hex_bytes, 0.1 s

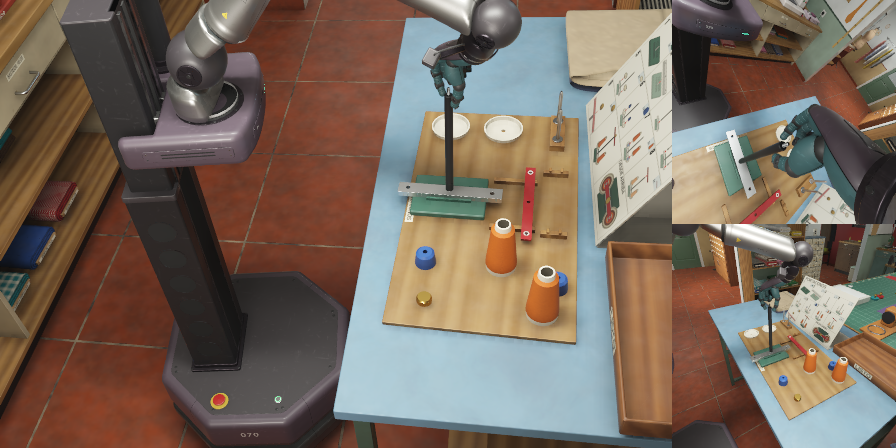R 103 911 1151, 0 100 1, -46 -1 89, 14, tips 15 27 124, 15 67 125, 6 44 74, -10 40 66, -21 39 59. Base. Camera 1186, -8 73 68, 99 11 0

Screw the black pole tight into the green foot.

800800800800800800E607F883D8008047D1801800800800800800800800800800800800800
